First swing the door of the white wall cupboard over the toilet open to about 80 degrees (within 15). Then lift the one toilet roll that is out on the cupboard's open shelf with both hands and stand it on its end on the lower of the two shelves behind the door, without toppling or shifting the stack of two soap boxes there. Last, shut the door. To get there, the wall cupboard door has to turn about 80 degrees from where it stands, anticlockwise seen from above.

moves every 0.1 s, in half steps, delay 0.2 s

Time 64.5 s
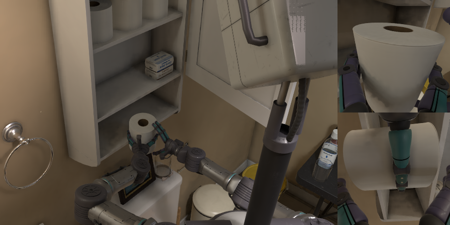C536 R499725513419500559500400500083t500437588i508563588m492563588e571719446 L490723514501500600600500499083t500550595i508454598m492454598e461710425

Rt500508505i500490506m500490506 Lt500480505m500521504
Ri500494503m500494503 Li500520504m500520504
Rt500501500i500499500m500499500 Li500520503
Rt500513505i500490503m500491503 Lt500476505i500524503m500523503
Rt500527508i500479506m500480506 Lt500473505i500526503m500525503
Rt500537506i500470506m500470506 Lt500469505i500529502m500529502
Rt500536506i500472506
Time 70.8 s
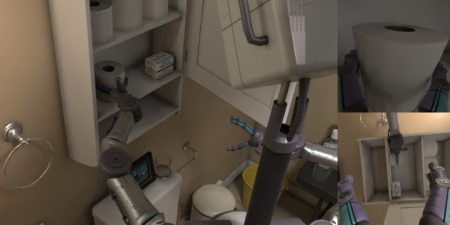C536 R563685471404500526500400500083t500445593i508543597m492544597e649689431 L463682529453500588588500547083t500559591i508448595m492448595e475690437

R580498500500504500500t500512502i500496500m500495500 L522490458500502500500t500506495i500490493m500490493
R582498512500506500500t500509500i500496500m500497500 L531486449500504500500t500503498i500495497m500495497
R582500520500506498500t500509500 L540482440500508500500
R583500524500506500500t500506502i500494501m500492501 L547480433500512500500e464500460
R581500524500506500500t500498500i500499500m500499500 L549478429500516500500
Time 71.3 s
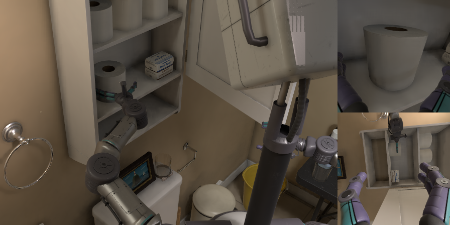C536 R583685473405500531500400500066t500460596i508537597m492537597e658694416 L470679518456500590590500544083t500566585i508435587m492435587e467687429

R579500526t500500499 L549478427500520500500
R574500531500504500500t500503500i500498500m500499500 L546476423500522500500
R564500540500504500500t500517500i500488500m500489500 L540474421500524500500
R551500549t500502500i500501500m500501500 L534474418500526500500
R540498558500502500500t500498499 L530474417500528500500
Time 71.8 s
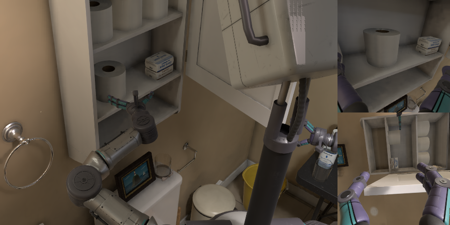C536 R606685483406500535500400500049t500469597i508530597m492530597e659696414 L485672494476500597597500524083t500566585i508435587m492435587e458687416

R524498562 L527474415500528500500
R508498561 L527474415500528500500
R491500553500498500500 L527474415500530500500
R476500545 L525472415500530500500
R464500538500498500500 L525472415500528500500
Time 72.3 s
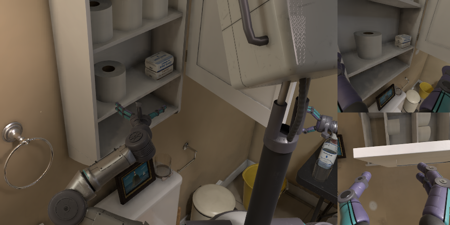C536 R608685498406500534500400500061t500463596i508536597m492535597e652690427 L493664471503500600600500497083t500566585i508435587m492435587e452691400

R459500530500496500500 L526474421500526500500
R472500517 L517484452498518500500
hold
R500498500
L500500500
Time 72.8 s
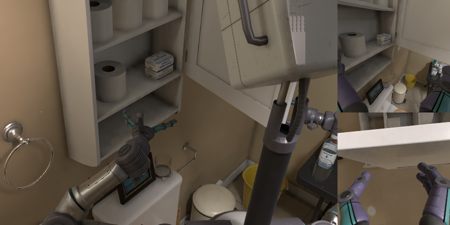C536 R602685504405500532500400500061t500463596i508536597m492535597e646688435 L497660457519500598598500481083t500566585i508435587m492435587e451694393

hold
hold
R485500491 Lt500496503i500503502m500503502
R470500483 Lt500492506i500507505m500507505
R465500475 Lt500489508i500510507m500510507
R463500472 Lt500489507i500511507m500511507
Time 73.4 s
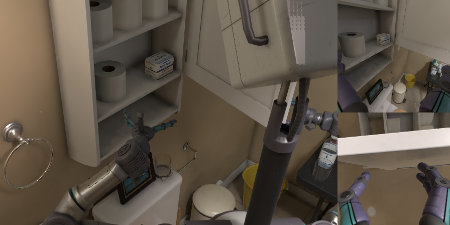C536 R598685502405500532500400500061t500463596i508536597m492535597e647688433 L497660457519500598598500481083t500563587i508437588m492437588e451694393

R453498469 Lt500489506i500512506m500512506
R440498464500498500500 Lt500489504i500512504m500512504
R427500459 Lt500491502i500511502m500512502
R419500456 Lt500493501i500510501m500510501
R415498458500498500500 Li500510500m500510500
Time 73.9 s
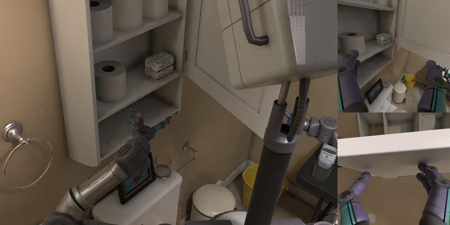C536 R581685492405500532500400500061t500463596i508536597m492535597e650687430 L497660457519500598598500481078t500545596i508456597m492456597e451694393

R412500465 Lt500496500i500510500m500510500
R406500469500498500500 Lt500494500i500511500m500511500
R403500474 Lt500492500i500511500m500511500
R401500478500498500500 Lt500491500i500512500m500512500
R402500482 Lt500491500i500512500m500511500
